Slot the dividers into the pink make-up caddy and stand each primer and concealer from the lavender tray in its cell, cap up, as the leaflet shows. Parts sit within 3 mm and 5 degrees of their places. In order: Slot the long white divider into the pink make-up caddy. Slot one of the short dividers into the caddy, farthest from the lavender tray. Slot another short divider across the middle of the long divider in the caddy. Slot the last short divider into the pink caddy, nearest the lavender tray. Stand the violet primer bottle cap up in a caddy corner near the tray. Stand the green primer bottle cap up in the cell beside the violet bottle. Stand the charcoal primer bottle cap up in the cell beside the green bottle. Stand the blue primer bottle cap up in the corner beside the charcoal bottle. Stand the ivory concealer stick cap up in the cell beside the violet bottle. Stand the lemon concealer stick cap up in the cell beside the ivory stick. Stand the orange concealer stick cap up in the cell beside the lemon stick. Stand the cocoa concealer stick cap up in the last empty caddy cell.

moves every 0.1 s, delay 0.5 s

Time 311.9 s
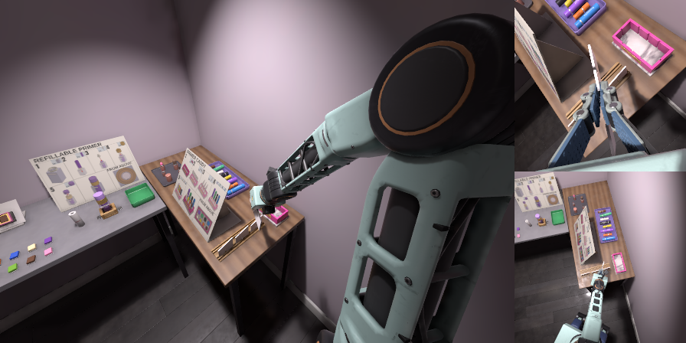C536 R502635378477581554596511525003e539513286 E495535

R518519549502487497500
R513525548502494499500
R510530548
R507534543
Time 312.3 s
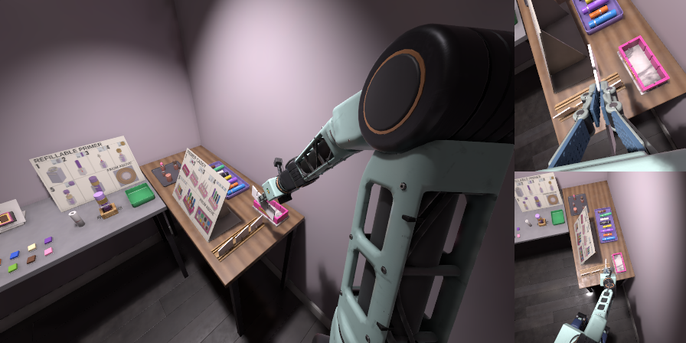C536 R510632386465581548584504554003e537514288 E495535

R505536536
R503535528
R502532519
R501526511
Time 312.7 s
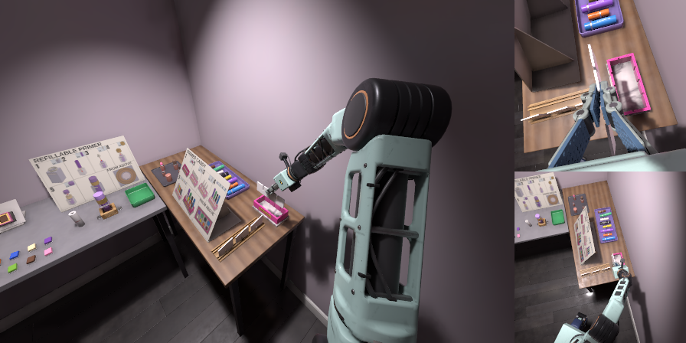C536 R518642407460582542573501568003e543525309 E495535

R500519505
R499511501
R499504500
R500500500
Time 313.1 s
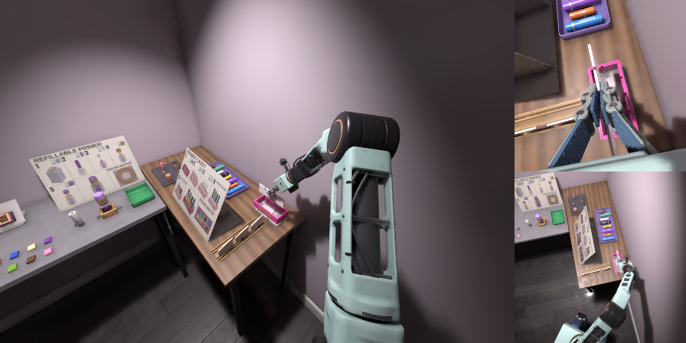C536 R520657421460581542573500568003e546541325 E495535

hold
hold
R499504499499500499500
R497511498497500496500
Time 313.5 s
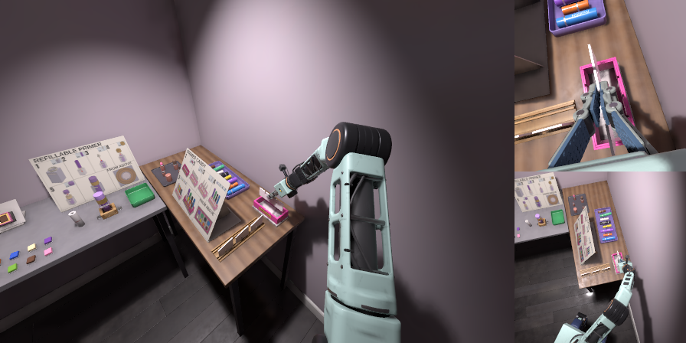C536 R520665423460581543574500568003e548548329 E495535

R497512498497500495500
R498508499
R500504499
R501503499
R500503500
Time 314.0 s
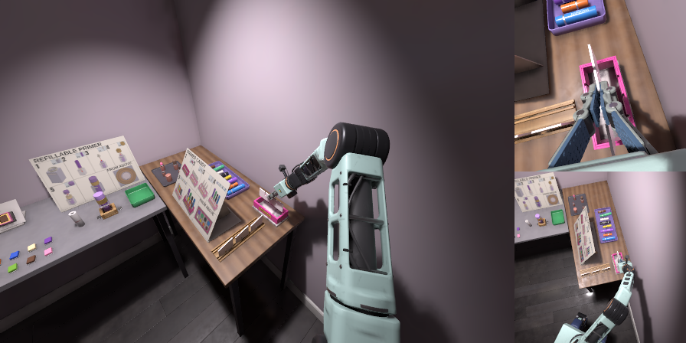C536 R520666423462582542574500567003e547548330 E495535

R499503501
R499503501
R500503500501500501500
R501503499502500502500
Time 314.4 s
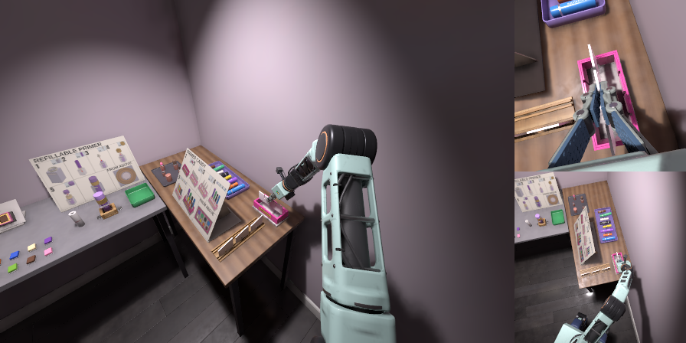C536 R519669422465584541574498567003e543549331 E495535

R501504499502500502500
R501506499
R500509500501500501500
R500510500
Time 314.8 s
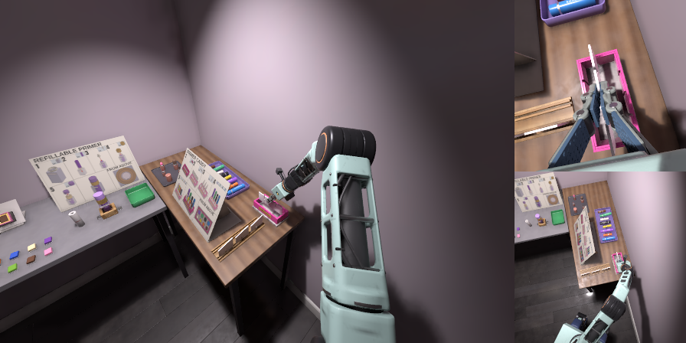C536 R519671423464584541574498567003e544550332 E495535

R501510500
R501510500
R500509501
R500507501
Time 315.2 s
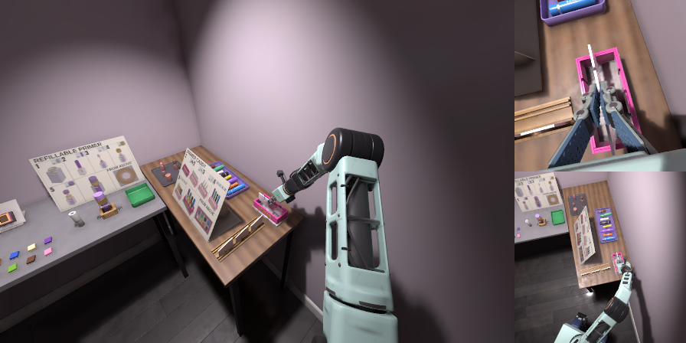C536 R519673422463582543574499567003e548552332 E495535

R500505500
R500505500
hold
hold
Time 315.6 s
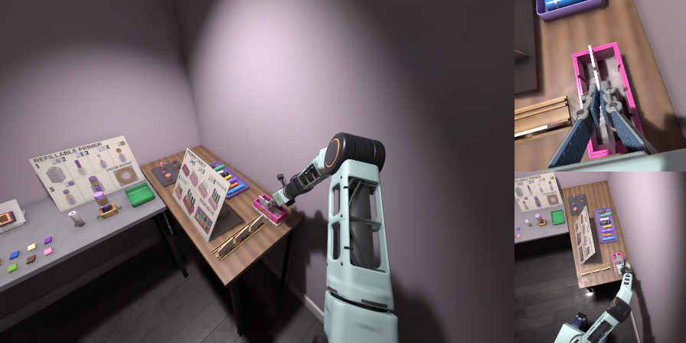C536 R520678422462582543574499567003e550555334 E495535

R500505500500500500514
hold
hold
hold
hold
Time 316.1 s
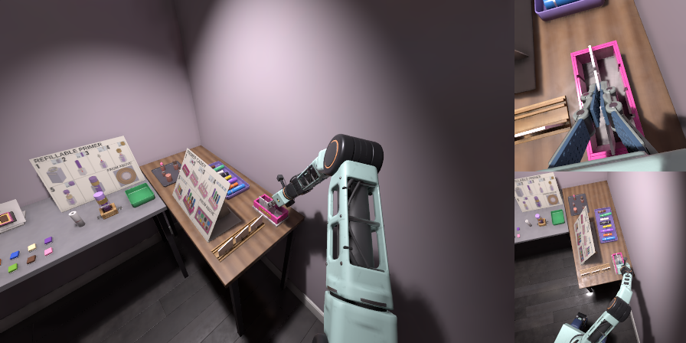C536 R519679423462582543574498567003e550556335 E495535

hold
R501490499
R502480496499501500500
R501474485498507499500
